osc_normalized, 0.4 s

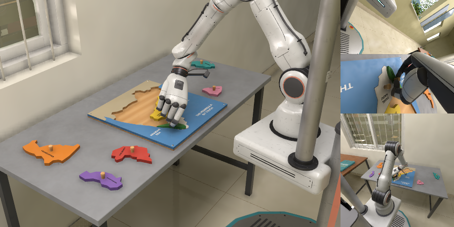R 497 176 27, 19 27 -94, -72 69 5, 1, tips 24 50 154, 26 80 156, 9 64 89, -14 60 80, -31 59 72. Base. Camera -513 1162 870, 62 -61 -49, -70 -71 -1

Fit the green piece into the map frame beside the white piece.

[-0.009, 0.005, -0.020, -0.010, -0.006, 0.013, 1.00, 0.000, 0.000, 0.000, 0.000, 0.000, 0.000, 0.000, 0.000, 0.000, 0.000, 0.000, 0.000, 0.000, 0.000, 0.000, 0.000, 0.000, 0.000]
